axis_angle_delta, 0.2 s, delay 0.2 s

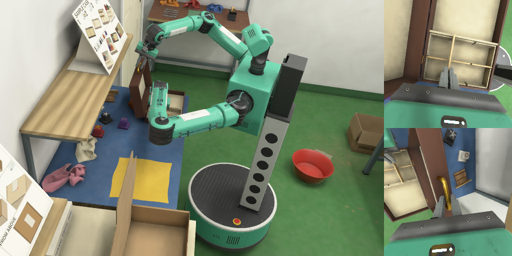R 653 97 1031, 33 11 -94, 89 29 35, 16. L 484 180 835, 11 -32 -94, -95 -32 0, 3. Base. Camera -142 1690 2007, 22 -76 -61, -92 -36 13

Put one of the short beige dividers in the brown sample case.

left position: 0.0 0.0 -0.6; gripper: 0.0
base: 0.0 0.0 0.0
